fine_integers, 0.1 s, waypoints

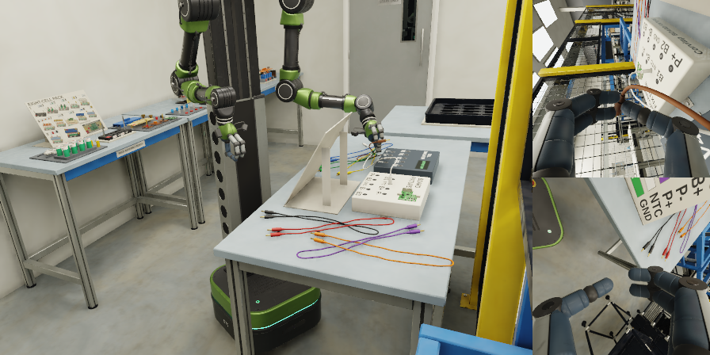R 258 -220 1007, 55 0 -84, 84 0 55, 18, tips 0 -19 130, 12 17 131, -12 17 131. L 514 255 1023, 83 -54 -11, -1 19 -98, 3, tips 0 9 128, 12 -10 131, -12 -13 130. Base. Camera 1572 -923 1505, -79 49 -36, 55 83 -7
25798,-22005,100653,18955,18921,5623,1849,0,-1854,12959,1151,1705,13054,-1152,1705,13054,51383,25545,102348,-7828,17558,-14382,306,0,852,12763,1151,-997,13135,-1151,-1330,12954,0,0,0

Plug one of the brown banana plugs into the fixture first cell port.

25857,-22015,100629,18909,18941,5617,1886,0,-1875,12970,1151,1719,13089,-1152,1719,13089,53342,23885,102459,-10858,14511,-16606,0,0,402,12509,1151,-246,12682,-1151,-980,12801,68,-34,-4
